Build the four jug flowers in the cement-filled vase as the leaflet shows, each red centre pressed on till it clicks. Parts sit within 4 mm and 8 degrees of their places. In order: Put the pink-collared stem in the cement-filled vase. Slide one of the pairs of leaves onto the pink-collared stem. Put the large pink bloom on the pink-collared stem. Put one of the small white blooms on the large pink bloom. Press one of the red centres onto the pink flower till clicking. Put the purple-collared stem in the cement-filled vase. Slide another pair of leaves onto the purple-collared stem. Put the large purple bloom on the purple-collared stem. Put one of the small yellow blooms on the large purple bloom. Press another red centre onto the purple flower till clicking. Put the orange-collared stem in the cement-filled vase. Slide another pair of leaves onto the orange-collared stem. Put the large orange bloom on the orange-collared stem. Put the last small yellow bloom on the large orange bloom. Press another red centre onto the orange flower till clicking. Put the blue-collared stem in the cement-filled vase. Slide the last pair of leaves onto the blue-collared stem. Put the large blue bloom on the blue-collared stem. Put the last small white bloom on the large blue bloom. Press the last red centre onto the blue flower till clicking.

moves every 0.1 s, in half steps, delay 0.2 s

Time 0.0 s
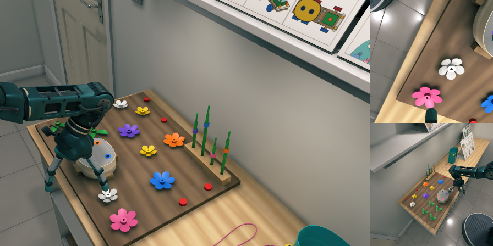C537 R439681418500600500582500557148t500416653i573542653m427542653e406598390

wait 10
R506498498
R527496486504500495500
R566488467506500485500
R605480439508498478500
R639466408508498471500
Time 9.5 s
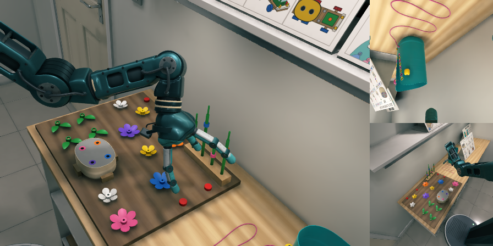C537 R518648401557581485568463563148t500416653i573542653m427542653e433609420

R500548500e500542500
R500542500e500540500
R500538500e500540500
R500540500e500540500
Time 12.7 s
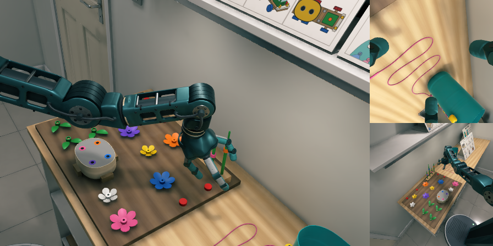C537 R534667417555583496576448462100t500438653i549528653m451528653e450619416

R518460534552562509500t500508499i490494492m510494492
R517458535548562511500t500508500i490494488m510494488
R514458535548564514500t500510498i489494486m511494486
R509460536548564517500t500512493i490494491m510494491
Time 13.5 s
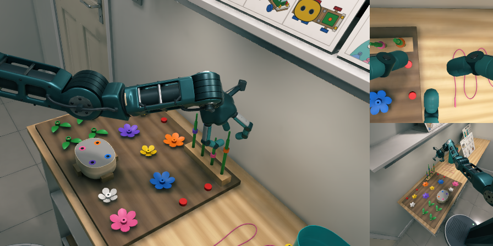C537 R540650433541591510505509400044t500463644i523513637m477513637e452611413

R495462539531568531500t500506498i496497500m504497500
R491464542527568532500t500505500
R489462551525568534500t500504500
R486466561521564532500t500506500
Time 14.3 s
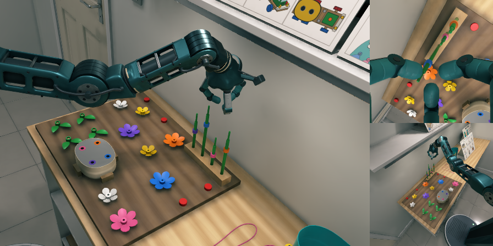C537 R535639454514597521419524446021t500480637i516509637m484509637e452610425

R500524500i502501501m498501501
Rt500501501
hold
R498500501
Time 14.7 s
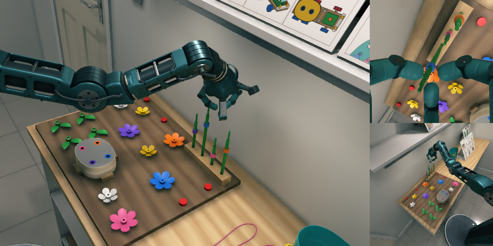C537 R535646456514597522418523448020t500481636i515509636m485509636e451616428

R498504501
R498522501
R498540501
R498558501
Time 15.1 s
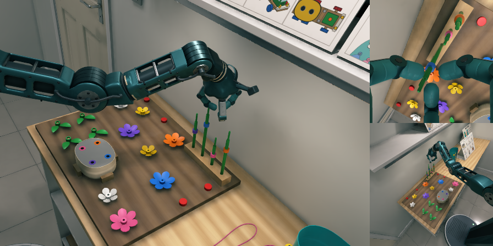C537 R535647456514597521418523448020t500482636i516509637m484509637e450617428

R501570502
R501574502
R500572500
R499568498
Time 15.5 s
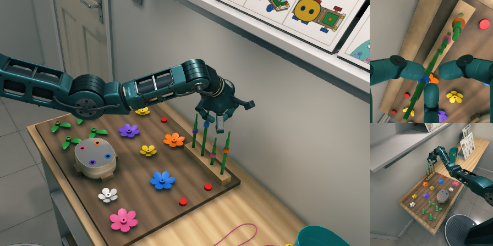C537 R535660457513597522418523448020t500482636i516509637m484509637e449622428

R499564498
R500548500
R500534500
R500516500
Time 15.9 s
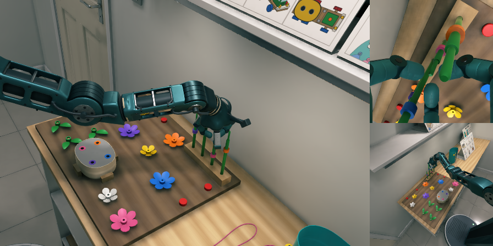C537 R534675457513597521418523448020t500482636i516509637m484509637e447626427

R500506500
hold
hold
hold
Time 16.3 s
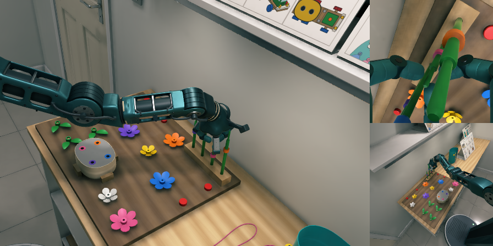C537 R535678457513597522418523448020t500482636i516509637m484509637e447627427

hold
Rt500505500i496497500m504497500
hold
Rt500505500i495497500m505497500
Rt500504500i495497500m505497500
Rt500504500i495497500m505497500
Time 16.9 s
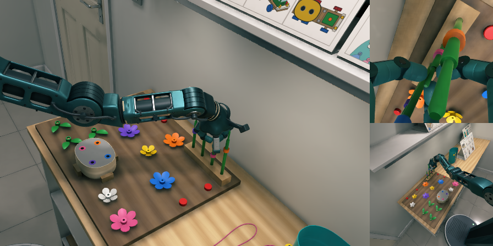C537 R535678457514597522418523448012t500486636i513507637m487507637e447627427

Rt500504500i495497500m505497500
Rt500505500i498499500m502499500
Rt500503498i495497496m505497496
Rt500506494i491495491m510494491
Rt500508491i487492487m513492487
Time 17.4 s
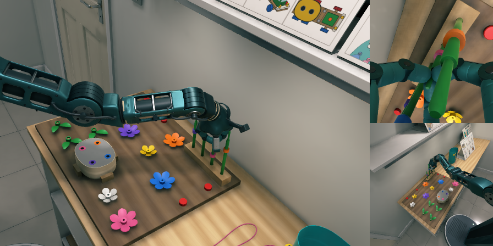C537 R535678457514597522418523448003t500490637i508505638m491505638e447627427

R500490500t500508493m513493489
R500470500498500501500i487493489
R501456502495502504500
R500454503494500505500
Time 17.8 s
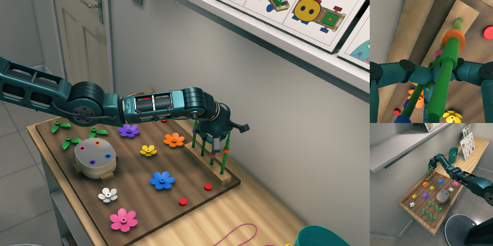C537 R535678457513597521418523448002t500491635i508505636m492505636e447627427

R498468501494500505500
R500486500
hold
hold
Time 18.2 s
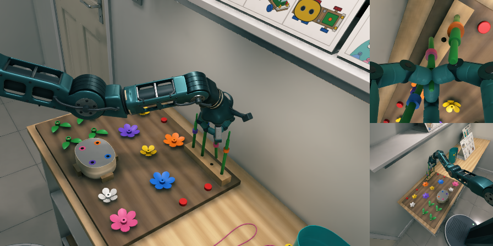C537 R534669457511598517417518447001t500492635i508504636m492504636e448622429

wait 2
R500496500
R500486500e500488500
R500472500e500472500
R500458500e500460500
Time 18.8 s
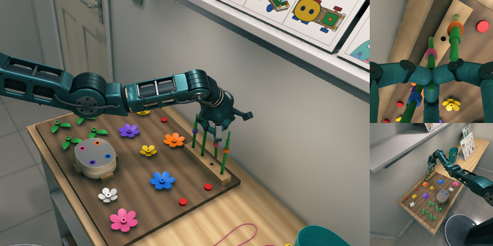C537 R534668457510598517417518447001t500492635i508504636m492504636e449621429

R499448498e500458500
R499452498e500460500
R500460500t500506496e500460500
R500466500e500462500
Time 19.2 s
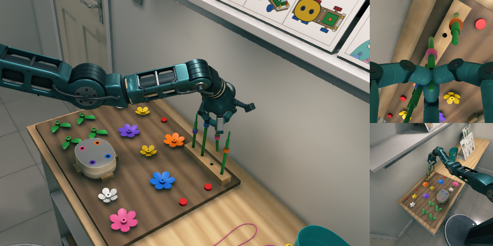C537 R535661457510598517417518447001t500492635i508504636m492504636e449614429

R500462500e500462500
R498462501e500462500
R498460501e500460500
R500458500e500458500
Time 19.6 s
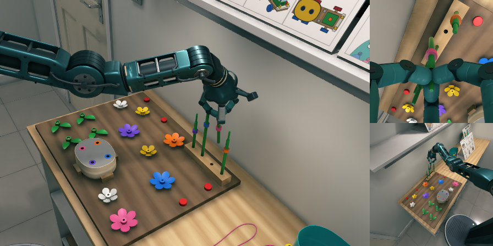C537 R535651457510598517417518447001t500492635i508504636m492504636e449606429

R500460500e500460500
R500464500e500460500
R500472500e498462501
R500486500e500476500
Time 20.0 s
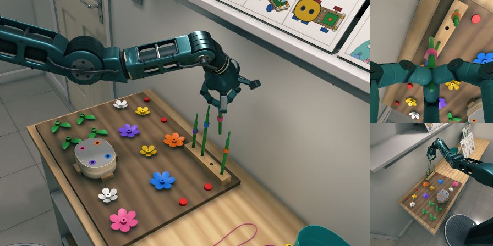C537 R535642457510598517417518447001t500492635i508504636m492504636e449597429

hold
hold
hold
hold
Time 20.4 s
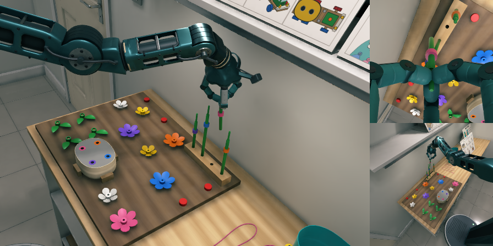C537 R534639457510598517417518447001t500492635i508504636m492504636e449592429

R481500494
R459506489i487494490m513494489
R434514479498496501500
R416514475496494501500
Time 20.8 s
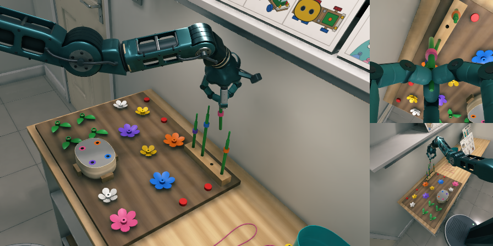C537 R534639457510598517417518447001t500492635i508504636m492504636e448595429

R404518472494492502500
R398520472494488505500
R400518473494486505500i487494490m513494489
R399518479494486505500i487494490m513494489
